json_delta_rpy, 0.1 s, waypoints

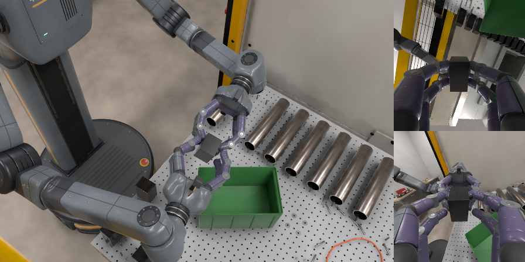R 668 -34 286, -26 96 -13, 93 21 -29, 58, tips 22 -38 176, 22 38 176, -22 39 176, -22 -38 176. L 655 6 273, 17 -97 -18, 94 21 -28, 35, tips 22 26 175, 22 -28 175, -22 -28 175, -22 27 175. Camera 924 -459 1129, -31 46 -83, 80 60 3

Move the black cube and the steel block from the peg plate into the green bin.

{"right": {"position": {"x": 1.3, "y": -7.0, "z": 0.3}, "rotation": {"roll": 0.0, "pitch": -0.1, "yaw": 0.2}, "thumb": {"thumb_x": 0.0, "thumb_y": -0.1, "thumb_z": 0.0}, "index": {"index_x": 0.0, "index_y": -0.4, "index_z": -0.1}, "middle": {"middle_x": 0.0, "middle_y": -0.4, "middle_z": -0.1}, "ring": {"ring_x": 0.0, "ring_y": -0.1, "ring_z": 0.0}}, "left": {"position": {"x": -0.2, "y": -0.1, "z": 0.7}, "rotation": {"roll": 0.4, "pitch": -0.1, "yaw": 0.1}, "grip": 0.14, "thumb": {"thumb_x": -0.1, "thumb_y": -28.4, "thumb_z": -11.9}, "index": {"index_x": 0.0, "index_y": 38.5, "index_z": -17.5}, "middle": {"middle_x": 0.0, "middle_y": 38.2, "middle_z": -17.4}, "ring": {"ring_x": 0.0, "ring_y": -36.5, "ring_z": -16.8}}}
